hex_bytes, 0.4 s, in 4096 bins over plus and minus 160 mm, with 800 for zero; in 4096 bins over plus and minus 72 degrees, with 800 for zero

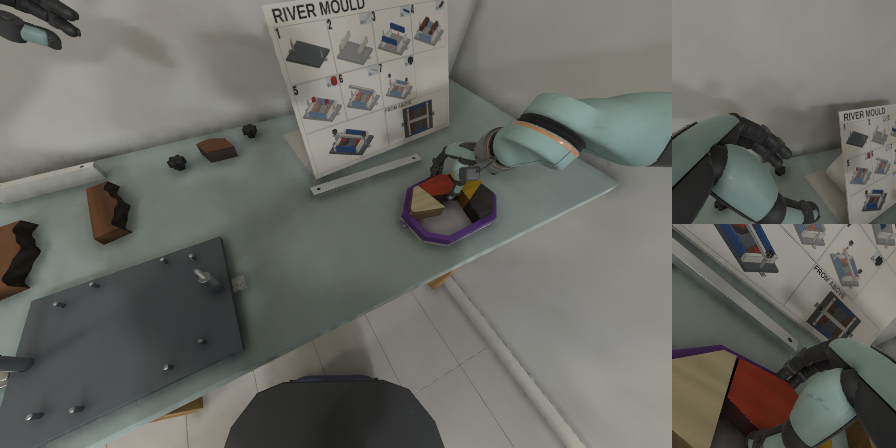R 221 334 335, -1 100 0, -19 0 98, 53, tips 12 6 105, 18 70 105, 3 72 106. L -251 66 259, 76 58 30, 36 0 -93, 45, tips 13 -10 104, 17 -68 105, 3 -69 105. Base. Camera 367, 0 82 57, 100 -1 0

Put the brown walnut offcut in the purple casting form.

8008008008008008002A77FF7AD80080185A800800841800800800800800800800701800800800800800800800800800800800800
